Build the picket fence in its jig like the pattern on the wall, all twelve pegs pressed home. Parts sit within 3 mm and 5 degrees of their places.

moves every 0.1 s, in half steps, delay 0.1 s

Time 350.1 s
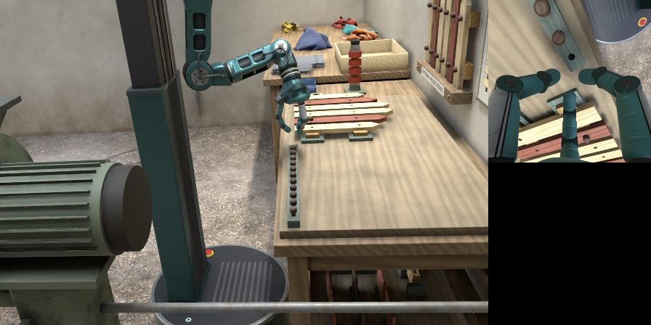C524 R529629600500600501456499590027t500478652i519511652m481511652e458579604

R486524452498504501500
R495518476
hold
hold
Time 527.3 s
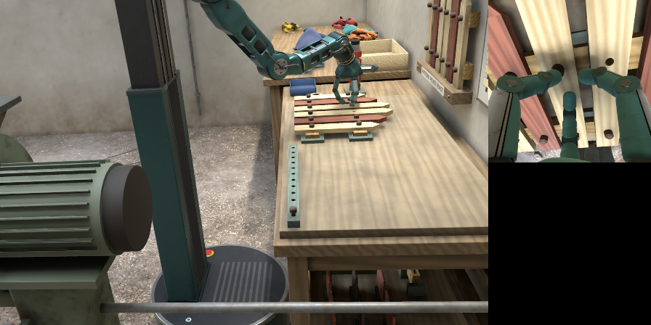C524 R588633677501600501429501430027t500478653i519511652m481511653e518584632

R471472421498510501500t500502499
R457482395500514500500t500506497
R452492381500516500500
R453498379499518503500
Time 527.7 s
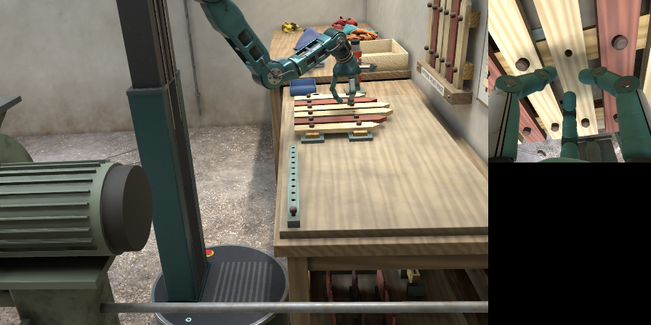C524 R582629662500600500424501435030t500474654i519511652m481511653e511590624

R453502379499518503500
R453502379498516501500
R453500379498516501500
R453500379498516501500
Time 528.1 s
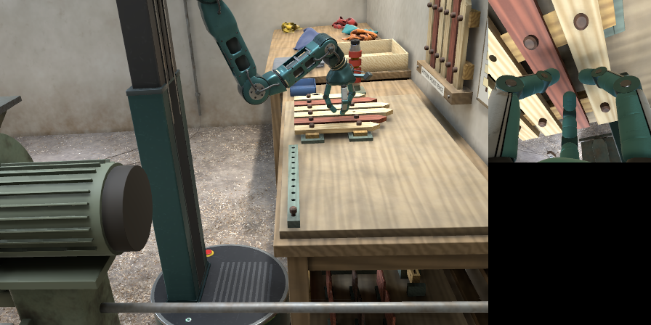C524 R572628636500600501416500445028t500477653i519511652m481511653e498597613

R452500377499516503500
R452502377499518503500
R453502379498518501500
R454500381498516501500
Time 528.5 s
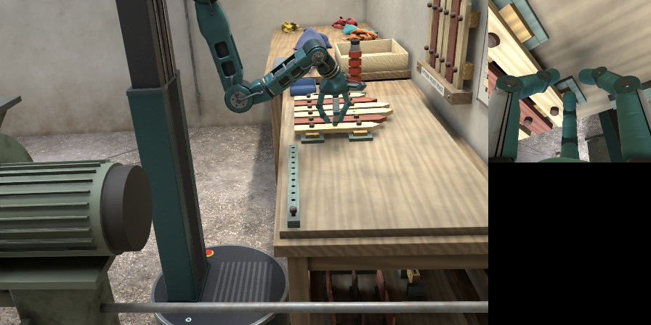C524 R561628609500600501410500456028t500477653i519511652m481511653e487600606

R453500379498516501500
R455500378498516501500
R455502378498518501500
R455502378498518501500
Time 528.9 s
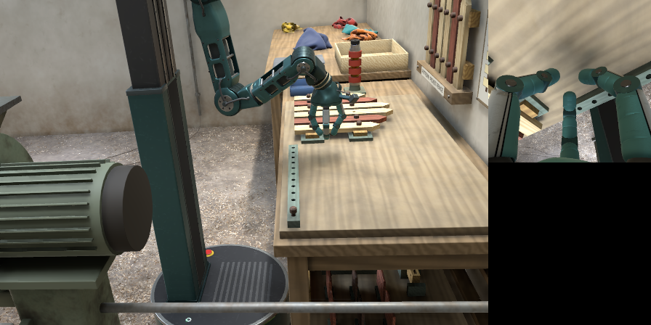C524 R551628583500600501405500467028t500477653i519511652m481511653e482601602

R453500379498516501500
R452500377498516501500
R453500379499516503500
R453500379499516503500
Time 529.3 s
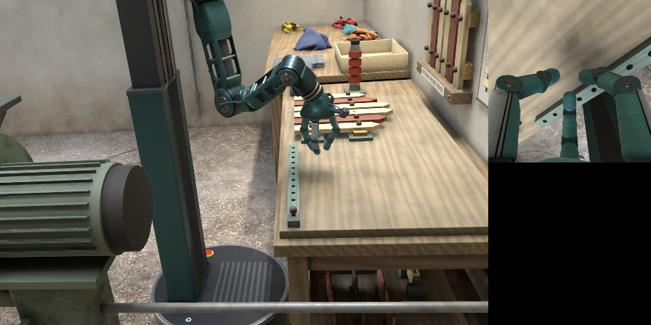C524 R541628557500600501402501480028t500477653i519511652m481511653e483600596

R455500378498518501500
R455500378498518501500
R453500379498516501500
R453500379498516501500
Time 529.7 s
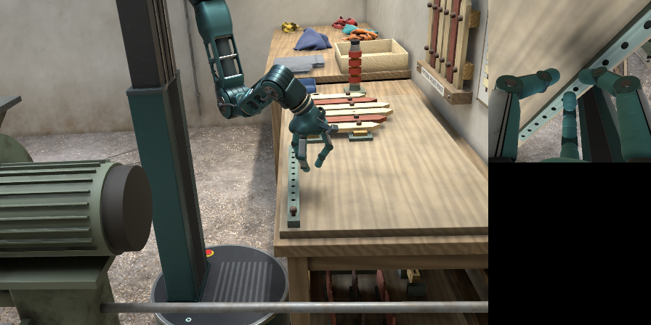C524 R531628530500600501400500492028t500477653i519511652m481511653e485597582

R454504383500516500500
R457506390500516500500
R464514409498514501500
R474522437
